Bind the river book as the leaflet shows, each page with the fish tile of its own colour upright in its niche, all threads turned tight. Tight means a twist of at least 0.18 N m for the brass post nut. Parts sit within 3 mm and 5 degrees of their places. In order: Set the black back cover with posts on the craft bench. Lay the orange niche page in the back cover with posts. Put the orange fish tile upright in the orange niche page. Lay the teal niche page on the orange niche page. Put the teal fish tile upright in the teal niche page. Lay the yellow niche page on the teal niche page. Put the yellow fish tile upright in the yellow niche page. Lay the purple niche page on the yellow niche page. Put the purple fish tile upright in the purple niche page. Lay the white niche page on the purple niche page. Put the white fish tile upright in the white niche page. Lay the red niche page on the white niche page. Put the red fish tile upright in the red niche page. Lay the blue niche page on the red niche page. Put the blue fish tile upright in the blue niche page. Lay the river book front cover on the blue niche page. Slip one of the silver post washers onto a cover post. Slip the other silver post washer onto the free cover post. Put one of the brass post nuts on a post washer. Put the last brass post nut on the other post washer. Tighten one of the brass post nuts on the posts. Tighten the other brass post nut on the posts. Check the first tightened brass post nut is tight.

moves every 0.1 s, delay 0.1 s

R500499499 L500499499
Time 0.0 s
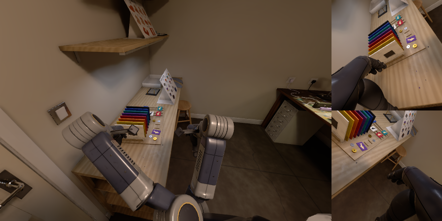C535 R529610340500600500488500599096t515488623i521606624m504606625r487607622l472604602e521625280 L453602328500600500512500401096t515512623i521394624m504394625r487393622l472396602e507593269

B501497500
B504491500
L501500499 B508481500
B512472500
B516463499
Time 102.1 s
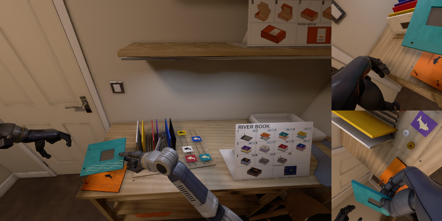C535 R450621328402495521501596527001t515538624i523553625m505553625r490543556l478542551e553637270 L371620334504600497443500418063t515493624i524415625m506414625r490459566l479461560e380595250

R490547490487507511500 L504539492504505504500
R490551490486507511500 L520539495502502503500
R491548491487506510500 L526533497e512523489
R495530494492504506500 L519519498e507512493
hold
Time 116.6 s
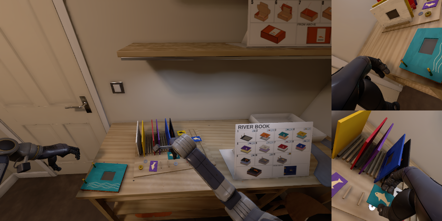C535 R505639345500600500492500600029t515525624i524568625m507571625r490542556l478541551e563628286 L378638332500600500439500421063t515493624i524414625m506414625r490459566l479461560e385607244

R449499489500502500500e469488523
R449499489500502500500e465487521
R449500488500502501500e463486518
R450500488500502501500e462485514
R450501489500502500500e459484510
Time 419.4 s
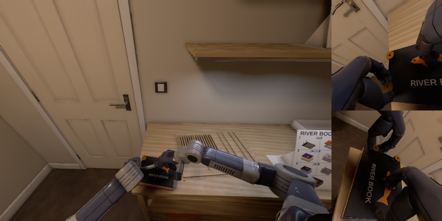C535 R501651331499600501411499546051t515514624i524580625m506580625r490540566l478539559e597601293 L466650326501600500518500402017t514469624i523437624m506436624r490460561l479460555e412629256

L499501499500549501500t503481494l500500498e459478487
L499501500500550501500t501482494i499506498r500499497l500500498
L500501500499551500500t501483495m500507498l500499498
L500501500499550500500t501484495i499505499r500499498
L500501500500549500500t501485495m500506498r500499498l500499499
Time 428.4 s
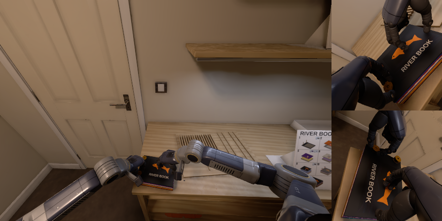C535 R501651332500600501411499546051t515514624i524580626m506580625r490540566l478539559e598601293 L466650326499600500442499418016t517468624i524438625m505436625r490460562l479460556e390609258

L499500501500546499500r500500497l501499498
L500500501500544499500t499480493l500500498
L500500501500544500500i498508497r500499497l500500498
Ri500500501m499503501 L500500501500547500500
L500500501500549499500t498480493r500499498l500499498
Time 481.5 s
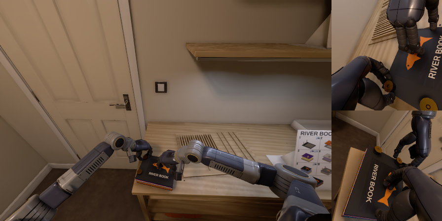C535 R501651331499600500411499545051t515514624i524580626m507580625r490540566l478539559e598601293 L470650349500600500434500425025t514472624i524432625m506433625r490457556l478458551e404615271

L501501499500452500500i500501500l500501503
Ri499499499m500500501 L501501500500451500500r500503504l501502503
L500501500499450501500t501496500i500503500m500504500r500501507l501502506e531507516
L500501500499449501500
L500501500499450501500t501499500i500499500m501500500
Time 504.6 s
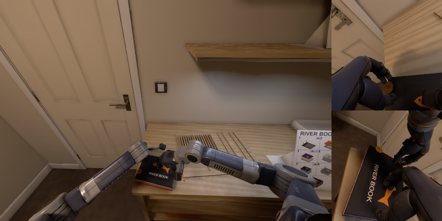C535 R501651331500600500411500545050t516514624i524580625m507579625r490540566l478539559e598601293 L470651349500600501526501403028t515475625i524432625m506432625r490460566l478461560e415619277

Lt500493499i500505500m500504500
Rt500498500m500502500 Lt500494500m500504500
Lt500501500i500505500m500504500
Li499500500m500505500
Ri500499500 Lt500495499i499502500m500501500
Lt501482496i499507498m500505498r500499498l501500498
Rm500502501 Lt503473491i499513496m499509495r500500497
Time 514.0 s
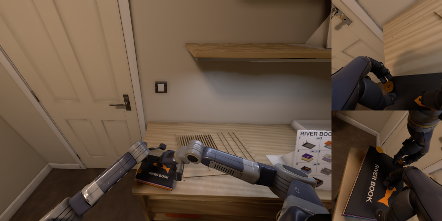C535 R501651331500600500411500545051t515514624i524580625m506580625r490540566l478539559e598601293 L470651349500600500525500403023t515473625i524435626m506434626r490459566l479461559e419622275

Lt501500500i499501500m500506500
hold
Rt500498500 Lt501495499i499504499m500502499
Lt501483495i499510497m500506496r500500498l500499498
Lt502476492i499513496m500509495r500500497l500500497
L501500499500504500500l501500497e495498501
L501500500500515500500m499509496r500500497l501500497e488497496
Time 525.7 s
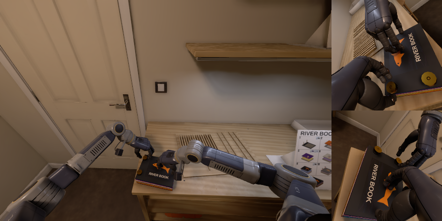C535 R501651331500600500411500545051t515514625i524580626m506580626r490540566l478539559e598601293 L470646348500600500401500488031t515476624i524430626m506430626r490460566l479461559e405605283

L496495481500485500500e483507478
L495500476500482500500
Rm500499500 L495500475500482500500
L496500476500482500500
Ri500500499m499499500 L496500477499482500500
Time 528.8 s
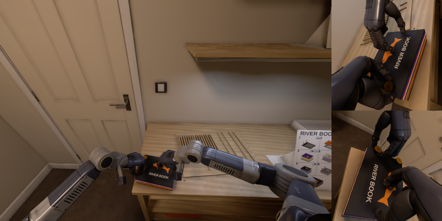C535 R501651331500600500411500545051t515514624i524580626m507580625r490540566l478539559e598601293 L466651328500600500422500438021t515472625i524436626m506437626r490460566l478461560e397618255

Lt501488496i499505498m500505497r500500498l501500498
Rt500503500 Lt502476492i498510496m500509495r500500497l501500497
Lt503469488i498514495m500513494r500500497
Rm499500500 L501500500500501500500r500500497l501500497
L501500500500511500500t504472489i498515495r500500497
Rm499500501 L500500500500521500500r500500497l501500498
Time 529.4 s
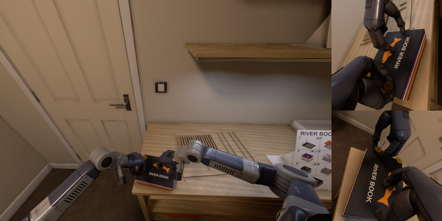C535 R501651331500600500411500545051t515514624i524580626m506580625r490540566l478539559e598601293 L466651328500600500418500443016t515469624i524437625m506438625r490460562l479461556e397617256

L500499500500526500500r500500497l500500498
L501499500500527500500
L501499500500527500500t499473489r500499497l500500498
L501499499500525500500
Ri499500499m500501500 L502499498500516499500t494474489l500499498
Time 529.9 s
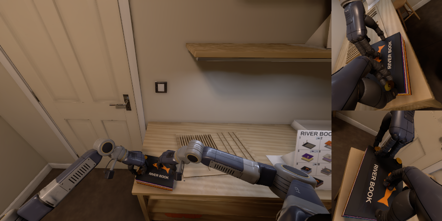C535 R501651331500600500411500545051t515513624i524580626m506579625r490540566l478539559e598601293 L465651328500600500401500488014t523467624i525436625m506441624r491460558l479461553e396611266

Lt491474489i497516494m500508496r499499498e499495505
Rm500502501 L501499497
Ri501500501 Lt489474489r500499499l500499499
L501499498500502501500
L501499498500508501500t488474489r500498499l500499499
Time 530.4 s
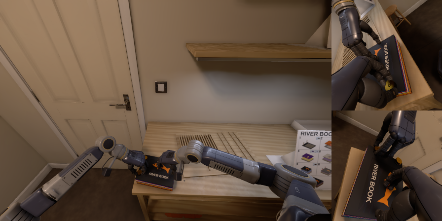C535 R501651331500600500411500545051t515514624i524580625m506579625r490540566l478539559e598601293 L465651328500600500400500494013t524467624i524436625m505442624r490459557l478459551e396610268

L501499497500514500500
L501499497499511500500t486474489m501507497l500499500
L502499497499505500500
Rm500503501 Lt484474488m501506497
Ri500501500
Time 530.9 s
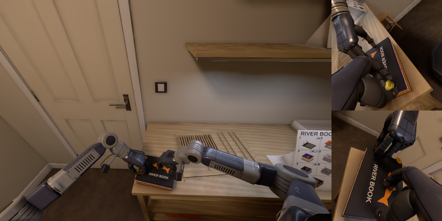C535 R501651331500600500411500545051t515514624i524580626m506579625r490540566l478539559e598601293 L465651328500600500400500506013t524467624i524435625m505442624r490457556l478458551e397608271

Lt490479492i498513496m500504498
Lt495493498i499504499m500501499
Lt500501500i500499500m500499500
Ri500501499 Lt500502500i500498500m501498500
Lt499503500i500497500m501497500
Lt499503500i500495500m500497500
Ri500500501 Lt495506500m500492500r500502504l501502502
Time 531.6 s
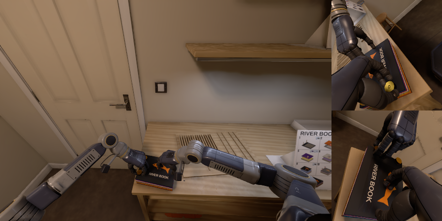C535 R501651331500600500411500545051t515514624i524580625m506580625r490540566l478539559e598601293 L466650328500600500400500508022t524472624i524432626m505438624r490457556l478458551e397608271

Lt493505501i500498500m501490501r500501503l500501503
Lt493503500m501494501r500502507l501502506
Ri500499500 Li500501500r500500504l500501503
Rt500503501 Lt497500500r500501503l501502503
Lr500500502l501501503
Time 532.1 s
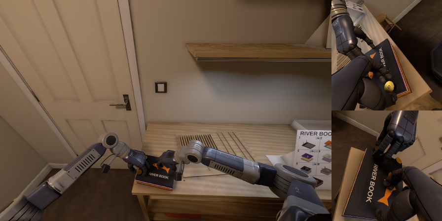C535 R501651331500600500411500545051t515514625i524580626m506580625r490540566l478539559e598601293 L466651328500600500400500508031t516476624i524431626m506430625r490459563l479461557e397608271

Lr500500502
Rt500502500m500503500 Lr500500502
Lr500500502
R501505499 L500498500i500499500
R501493499 L500490500
R502479498t500497500i500504500m500506500 L498479498t500503500i500496500m500496500
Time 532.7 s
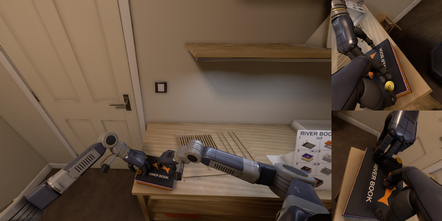C535 R501650331500600500411501545050t515516625i524580626m506582625r490540566l478539559e598600293 L466649328500600500400500508031t515476625i524430626m506430625r490459566l479461559e397608271

R511467493t500486500i500513500m500512500e512484498 L488471493t500512500i500488500m500488500
R521464485t500484500i500514500e521481490 L478467487t500520500i500481500m500480500
R526465482e523482484 L474465484t500521500i500480500m500480500
R526466482e521482483 L474466483
R526466484 L473467485
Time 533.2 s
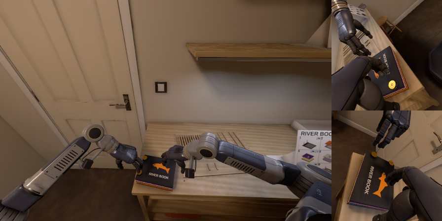C535 R512632324500600501411499545079t515500625i524594626m506594625r490540566l478539559e608591287 L455631322500600500400500507076t515498625i524408626m506408626r490459566l479461559e389602266

R524469485 L475469487e486485490
R515481490 L485481492
R505493496 L495494496
hold
hold
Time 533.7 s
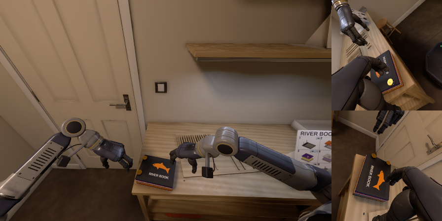C535 R518623320500600500411500545079t515500625i524594626m506594625r490540566l478539559e614587282 L448623318500600500400500507079t515501625i524406626m506406625r490459566l479461559e385598262

hold
hold
hold
R500500498
L501500499
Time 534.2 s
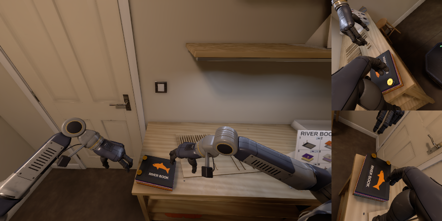C535 R518623320500600500411500545079t515500625i524594626m506594625r490540566l478539559e613587282 L448623318500600500400500507079t515501625i524406626m506406625r490459566l479461559e385598262

hold
hold
hold
hold
hold
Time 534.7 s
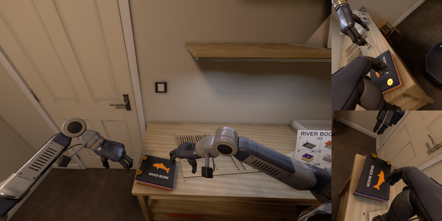C535 R518623320500600500411500545079t515500625i524594626m506594625r490540566l478539559e613587282 L448623318500600500400500507079t515501625i524406626m506406625r490459566l479461559e385598262

hold
hold
hold
hold
hold
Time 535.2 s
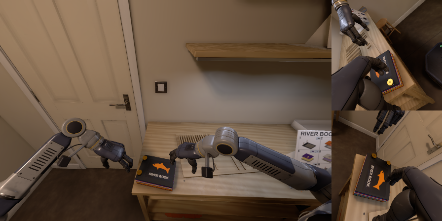C535 R518623320500600500411500545079t515500625i524594626m506594625r490540566l478539559e613587282 L448623318500600500400500507079t515501625i524406626m506406625r490459566l479461559e385598262

done
